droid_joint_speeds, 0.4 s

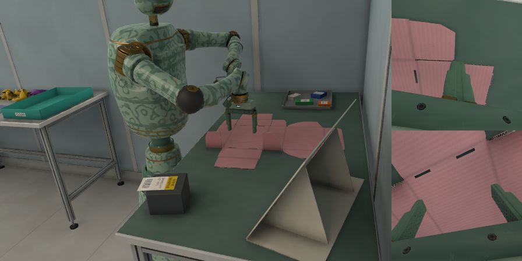R joints 72 26 -83 102 104 -112 31, 433 -84 70, 0 -1 -100, -98 18 0, 100. L joints 87 50 -107 129 95 -90 100, 338 193 64, 0 0 -100, 17 99 0, 0. Torso joints 343. Base. Camera 726 -1304 595, -35 86 -38, 94 33 -12

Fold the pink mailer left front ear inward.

[-0.35, -0.07, 0.05, -0.24, -0.46, 0.22, -0.69, 0.09, -0.32, 0.04, -0.08, -0.12, -0.45, 0.22, 0.25, 1.00, -0.001, 0.000, 0.000, 0.000]
